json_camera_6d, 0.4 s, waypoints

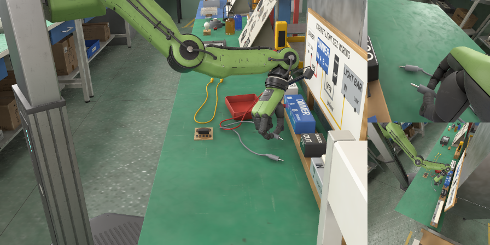R 250 44 1115, 20 94 27, -78 32 -54, 0, tips 18 36 106, 19 56 108, 6 44 65, -10 41 57. Base. Camera 553, -6 -91 -42
{"arm": {"position": [0.250, 0.044, 1.115], "rotation": [0.593, 0.102, -0.798, -0.780, 0.316, -0.540], "gripper": 0.000, "thumb": [0.018, 0.036, 0.106], "index": [0.019, 0.056, 0.108], "middle": [0.006, 0.044, 0.065], "ring": [-0.010, 0.041, 0.057]}, "base": [0.000, 0.000, 0.000]}

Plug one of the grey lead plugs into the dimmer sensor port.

{"arm": {"position": [0.244, 0.025, 1.136], "rotation": [0.850, -0.073, -0.521, -0.419, 0.504, -0.755], "gripper": 0.000, "thumb": [0.020, 0.053, 0.095], "index": [0.023, 0.038, 0.096], "middle": [0.006, 0.045, 0.063], "ring": [-0.010, 0.043, 0.056]}, "base": [0.000, 0.000, 0.000]}
